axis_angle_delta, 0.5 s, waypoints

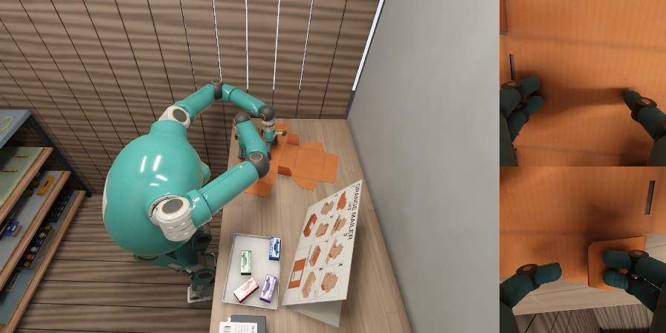R 372 259 28, 9 12 -99, -45 -88 -15, 40, tips 0 -30 130, 12 27 131, -12 28 132. L 503 260 20, 13 -4 -99, -44 -90 -2, 91, tips 0 55 145, 12 -55 146, -12 -52 146. Base. Camera 203 -694 1030, 12 65 -75, 98 -20 -1

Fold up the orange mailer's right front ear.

right position: 0.3 0.4 -1.5; rotation: 0.91 -0.39 -0.16 0.2; gripper: 4.1; thumb: 0.0 0.0 0.0; index: 0.0 0.0 0.0; middle: 0.0 0.2 0.0
left position: -0.2 0.0 -1.3; rotation: -0.71 0.70 0.09 1.1; gripper: 7.6; thumb: 0.0 -0.2 0.1; index: 0.0 0.0 0.0; middle: 0.0 1.0 0.3
base: 0.0 0.0 0.0
